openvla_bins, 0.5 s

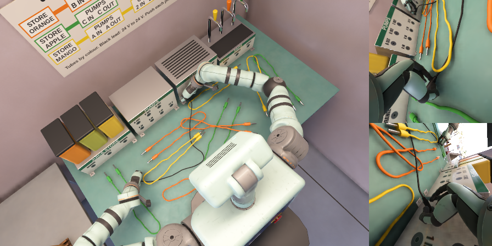R 10 -130 1209, -13 11 98, -76 63 -17, 10, tips 18 23 91, 15 55 92, 5 37 54. L -215 261 1112, -19 34 92, -14 92 -37, 3, tips 14 -27 91, 15 -48 93, 5 -36 62. Base. Camera 1104, -10 -39 -92

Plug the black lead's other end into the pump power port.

175 118 83 113 139 125 41 127 129 128 128 127 128 128 128 132 134 162 78 133 148 176 0 129 125 126 129 129 126 128 128 124 128 128 128
